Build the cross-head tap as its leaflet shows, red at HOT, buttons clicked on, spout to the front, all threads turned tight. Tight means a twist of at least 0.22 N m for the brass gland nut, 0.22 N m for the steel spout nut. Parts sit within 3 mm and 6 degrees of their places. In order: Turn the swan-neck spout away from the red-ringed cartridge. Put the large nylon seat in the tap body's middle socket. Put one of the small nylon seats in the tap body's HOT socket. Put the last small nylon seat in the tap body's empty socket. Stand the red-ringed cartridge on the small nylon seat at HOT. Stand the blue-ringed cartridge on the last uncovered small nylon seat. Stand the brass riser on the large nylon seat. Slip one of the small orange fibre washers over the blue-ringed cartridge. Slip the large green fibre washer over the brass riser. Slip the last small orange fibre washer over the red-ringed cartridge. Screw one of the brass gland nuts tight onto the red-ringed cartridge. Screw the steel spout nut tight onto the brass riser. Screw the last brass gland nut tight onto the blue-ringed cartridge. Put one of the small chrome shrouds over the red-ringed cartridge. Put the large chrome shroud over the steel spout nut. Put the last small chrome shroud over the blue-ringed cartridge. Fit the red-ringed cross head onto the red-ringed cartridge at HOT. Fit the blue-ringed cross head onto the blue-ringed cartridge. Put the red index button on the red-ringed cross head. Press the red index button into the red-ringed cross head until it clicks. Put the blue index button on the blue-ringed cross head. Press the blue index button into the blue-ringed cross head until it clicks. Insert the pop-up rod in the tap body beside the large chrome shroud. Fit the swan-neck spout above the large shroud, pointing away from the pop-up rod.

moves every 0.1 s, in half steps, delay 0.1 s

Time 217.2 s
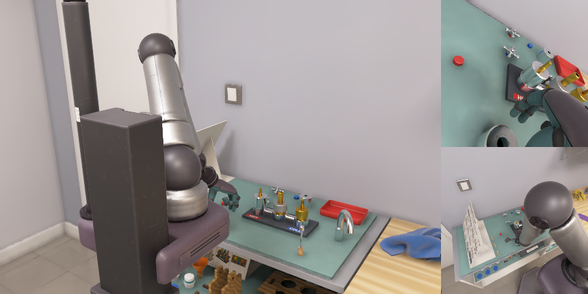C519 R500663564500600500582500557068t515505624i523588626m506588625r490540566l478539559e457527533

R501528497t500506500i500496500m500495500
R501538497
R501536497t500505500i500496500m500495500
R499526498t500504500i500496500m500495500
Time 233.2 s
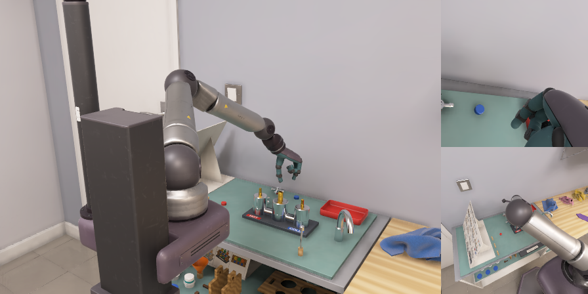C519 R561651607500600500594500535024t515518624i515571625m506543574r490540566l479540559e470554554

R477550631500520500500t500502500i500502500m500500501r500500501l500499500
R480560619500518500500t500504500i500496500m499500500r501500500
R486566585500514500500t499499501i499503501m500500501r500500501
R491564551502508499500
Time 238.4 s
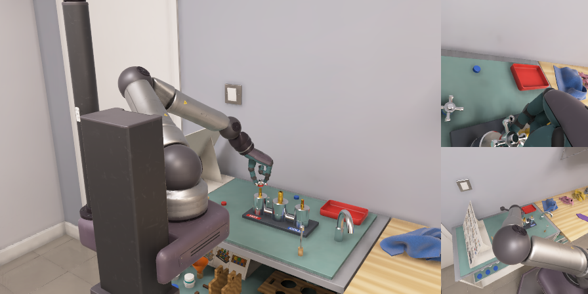C519 R534645586500600500599500516007t516531624i515563626m507545563r489543556l478542551e438550544

R501500497500494500500
R501500497500488500500
R500502496500484500500
R500502496500482500500
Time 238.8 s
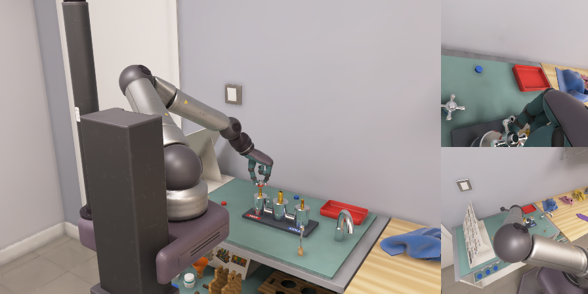C519 R534645586500600500598500520007t516531624i515563626m507545563r489543556l478542551e439549544

R500512496
R501518497
R501524497
R501524497t500511497i502489497
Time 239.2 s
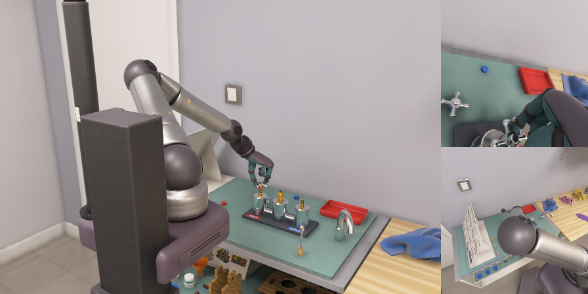C519 R534647585500600500596500527007t516531624i515563626m507545563r489543556l478542551e443545543

R501518497t500504499i501496499
R501512497t500499500i500501500
Rt500497500i499503500
Rt500495500i499505500
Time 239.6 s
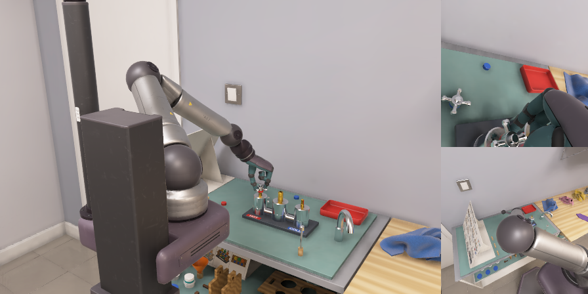C519 R534651585500600500596500527010t515530625i515565626m507545563r489543556l478542551e444547545

Rt500493500i500507500m500501503r500498504l501498503
Rt500495500i500504500m500499504r500499504l501497504
Rm500498508r500498507l500499503
Rm500499508r500500504l500500502
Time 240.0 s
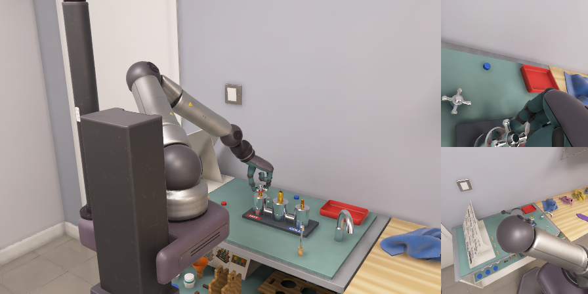C519 R534651585500600500596500527019t515523625i515571626m507544566r490542559l478540554e444547545

R501484497m500500503r500500503
R499460498m500500502r500500502l501500502
R504452518500508500500t500498500i500502500m499500502r500500502
R512470552500522500500r500500502l500500502e465570524
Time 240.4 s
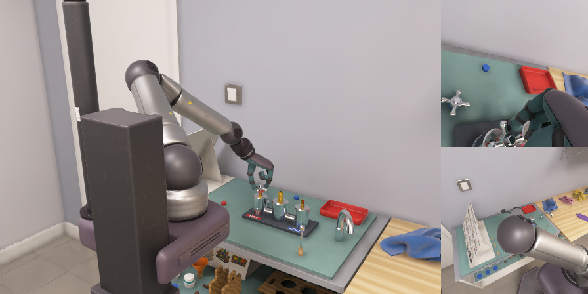C519 R534648586500600500596500526019t515523625i515571626m507543572r490541564l478540556e443546544

R523504589500534500500l500500502e474628553
R528536613500544500500r500499501e499660567
R528564611500544500500
R524588595500540500500
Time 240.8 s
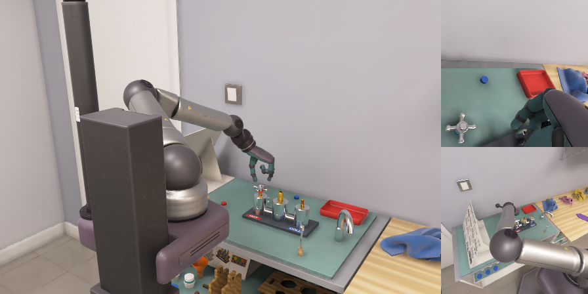C519 R537648600500600500600500508022t515521625i515573626m506543574r490541566l478540558e439561550

R516598565500528500500l501499501
R509590538502518499500
R505566515
R502536504
